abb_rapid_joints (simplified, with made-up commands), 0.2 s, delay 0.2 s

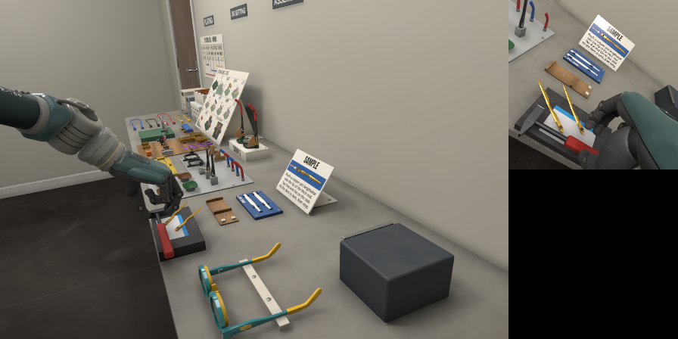R joints 68 76 -106 124 20 -46 83, 436 -249 78, 2 5 -100, 100 -1 2, 27, tips 15 26 124, 24 68 125, 6 68 126, -10 40 66, -22 39 60. Torso joints 766. Base. Camera 405 -908 382, 33 88 -35, 92 -37 -7
MoveAbsJ [68.3,76.1,-106.1,123.8,19.9,-46.2,82.8], v10, fine, tool0;
g_MoveTo 27.3;
Set_thumb [15.0,25.6,124.0];
Set_index [23.9,67.7,125.1];
Set_middle [6.4,68.1,125.8];
Set_ring [-10.1,40.1,65.9];
Set_little [-21.6,38.7,59.7];
Set_torso [766.4];
Set_base [0.0,0.0,0.0];

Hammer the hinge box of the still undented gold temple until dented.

MoveAbsJ [68.9,76.9,-106.4,123.8,22.4,-45.3,80.2], v20, fine, tool0;
g_MoveTo 27.5;
Set_thumb [15.1,25.1,123.8];
Set_index [23.9,67.6,125.1];
Set_middle [6.3,67.6,125.4];
Set_ring [-10.1,40.2,65.6];
Set_little [-21.3,38.6,59.7];
